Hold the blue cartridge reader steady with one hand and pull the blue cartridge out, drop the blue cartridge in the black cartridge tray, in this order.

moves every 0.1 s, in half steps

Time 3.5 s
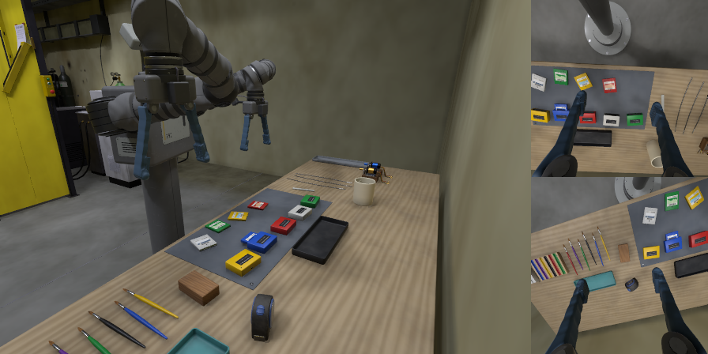C519 R457543385500600500561500579124e470507462 L492563519500600500561500579124e500491602

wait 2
R495500496498504501500
R488500493497508502500
R480498487494516506500
R471498481493524507500
R463496476489530509500
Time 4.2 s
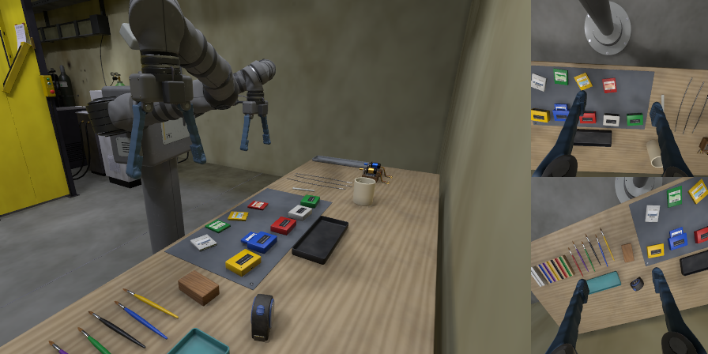C519 R454543383497600497567504574124e470509461 L492563519500600500561500579124e500491602

R454494470485538510500e503534479
R446490468480544513500e502540477
R439486465477550515500e501548473
R434482464472556516500e501558468
R429474465468560516500e499566465
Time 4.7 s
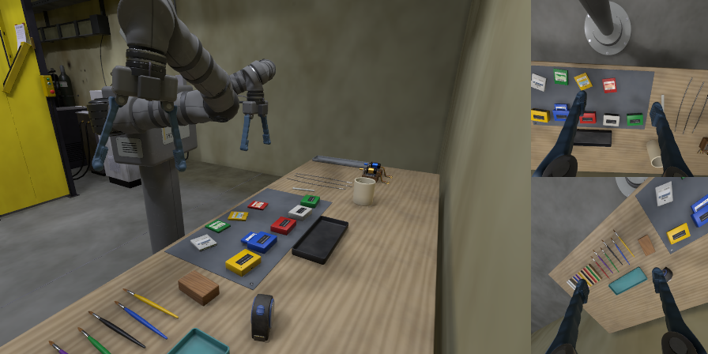C519 R443540377485598486586520547124e471518456 L492563519500600500561500579124e500491602

R426468467462564518500e495572463
R425458470454568518500e492580462
R429450475447570518500e487588461
R433442481440570518500e483594459
R440434489433568517500e477600460
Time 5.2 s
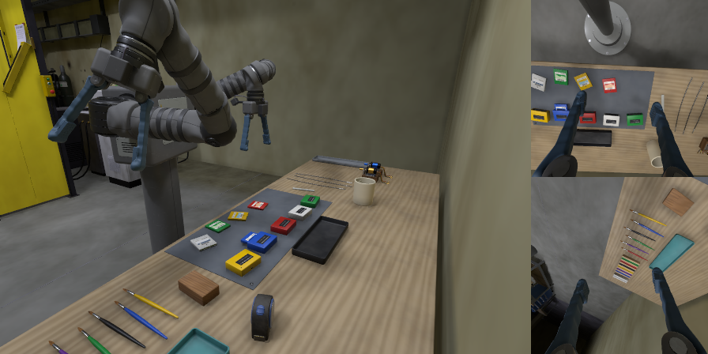C519 R427531370462586467592537490124e469535448 L492563519500600500561500579124e500491602

R453428497424566516500e469604460
R467422507416562514500e462610460
R485420517408554512500e453614461
R504420528401546512500e444616462
R523424540396536513500e433618463
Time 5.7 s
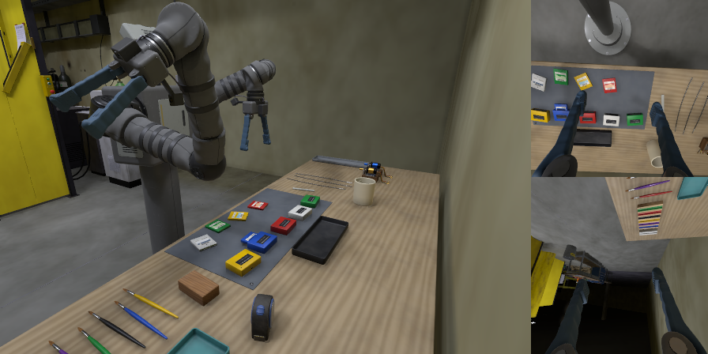C519 R421515372435552445572519433124e461558439 L492563519500600500561500579124e500491602

R532426553406526535500e417616453
R529422570444530579500e399604432
R527422585487552620500e384584413
R542428601517580637500e374564405
R568442620525604634500e372546406
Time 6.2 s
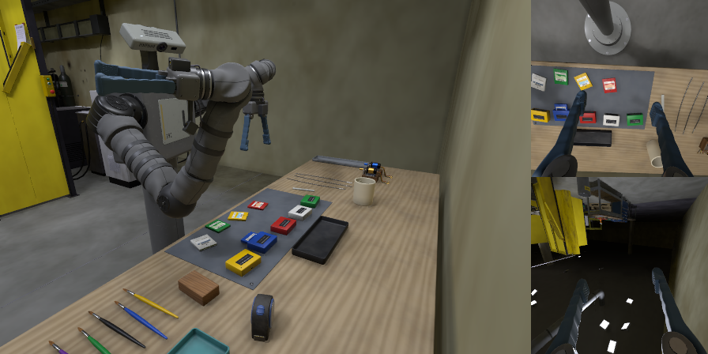C519 R426500385413492451547519414124e440578425 L492563519500600500561500579124e500491602

R600466640522622622500e371528412
R631502654509636606500e372516416
R654552657494646590500e372502421
R669606657476652570500e376490426
R669644662458654542500e393478434
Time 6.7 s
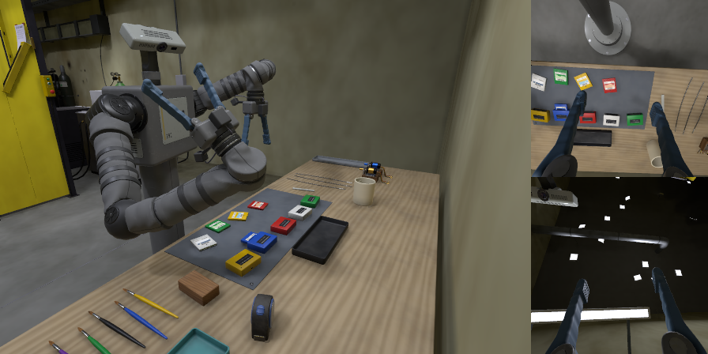C519 R454501419445422531432521430124e413582408 L492563519500600500561500579124e500491602

R665662670441654508500e421466444
R661664663425650472500e451458453
R658668641411642441500e468454459
R644672612397620419500e484446460
R601662594390574414500e502434463
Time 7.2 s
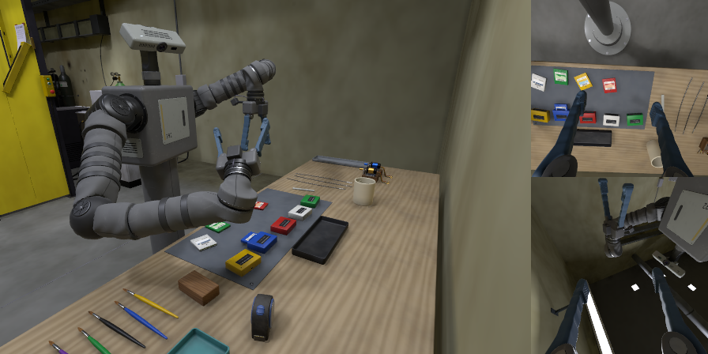C519 R488536452504459591405526516124e403575399 L492563519500600500561500579124e500491602

R545642580389526429500e520424465
R501622564394492450500e531416468
R480612539400476463500e534414471
R474604507403472472500
R477598479408472476500
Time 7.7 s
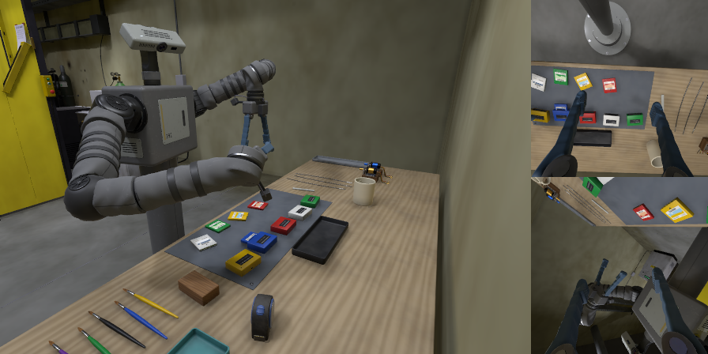C519 R490563465501529596425563481124e408560393 L492563519500600500561500579124e500491602

R481588455413476480500
R486576438419478481500
R489564421423480484500e512426485
R493550412427482487500e508428487
R496538405431486490500e505432490
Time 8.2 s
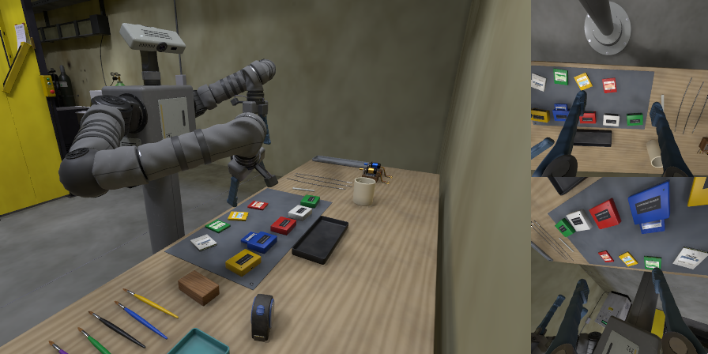C519 R487579452495578563439547436124e411545390 L492563519500600500561500579124e500491602

R497526404437488491500
R498516406442490492500
R499506410448490493500
R500500416452492493500
R500496423458494494500
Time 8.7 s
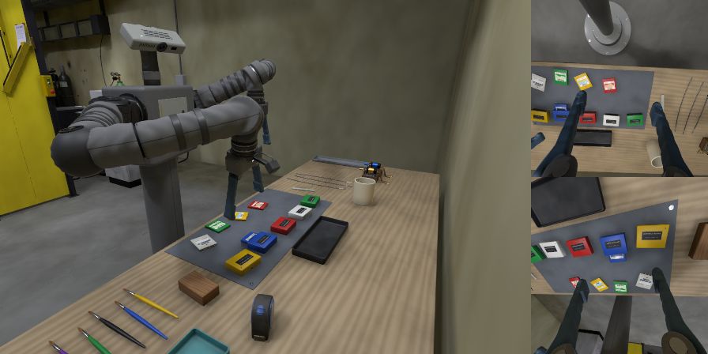C519 R487583432497597526447520417124e411534388 L492563519500600500561500579124e500491602

R499492432463496495500
R498490442469498496500
R497490452475498497500
R499492462480498499500
R499494472487498499500
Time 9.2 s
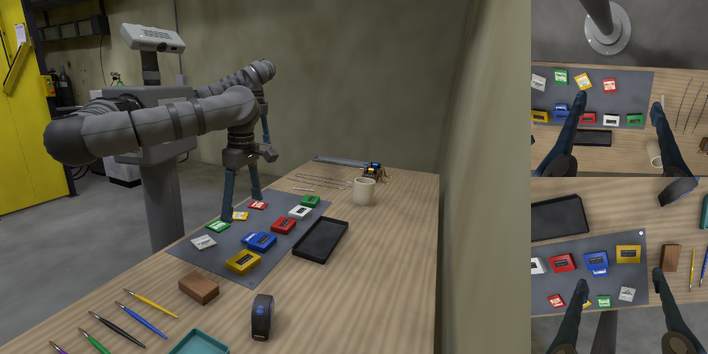C519 R487581420500600504450503414124e410529388 L492563519500600500561500579124e500491602

R501496483492500498500
hold
hold
hold
hold
R503506505 L498506489499500498500
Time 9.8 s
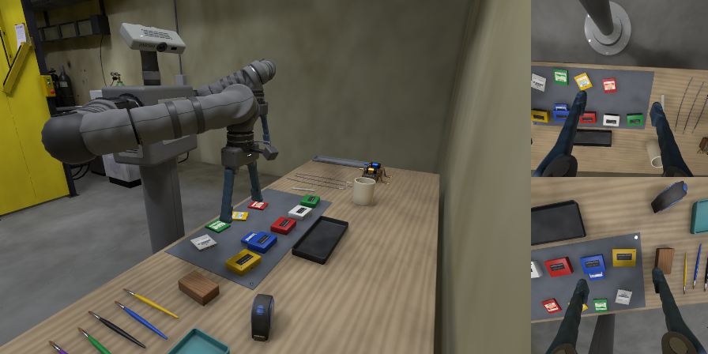C519 R487581418500600500450500414124e409528388 L492563519500600500561500579124e500491602

R510514512500500500491 L494514473498498497492
R524530525 L490530444496498493500
R537546538500500500481 L487544418493496490484
R549564554 L484560394492494488500
R557574563500500500492 L479568375490494485492
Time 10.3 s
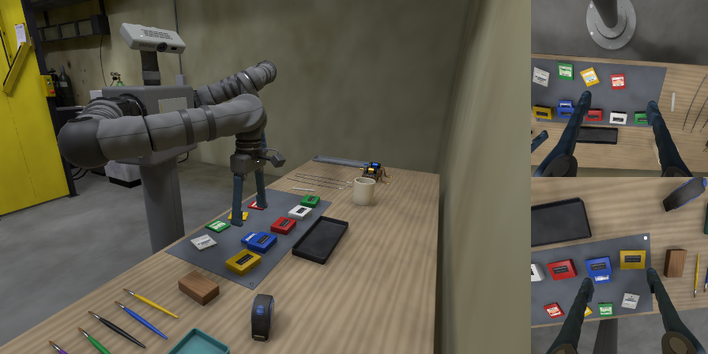C519 R492588424500600500450500414105e416531390 L490569507505600497559499581108e502494590

R556574564 L476574363489494483500
R549566557 L473576360486494483492
R536548541 L473576360486494483500
R523532528 L473576360486492483492
R513516516 L475576359486492483500
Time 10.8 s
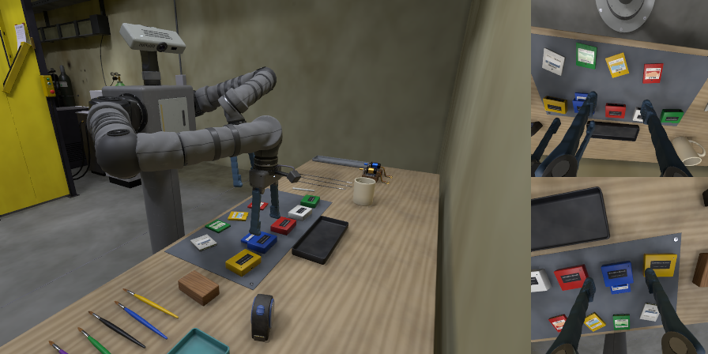C519 R502600434499600500449500414099e428538396 L485585478517598491555498584084e500502561

R504508507499500498497 L475576359486494483494e458562372
L478570371487494484500
R500500500500500500500 L481560386487496487500
L485544414488496489500
L491530442
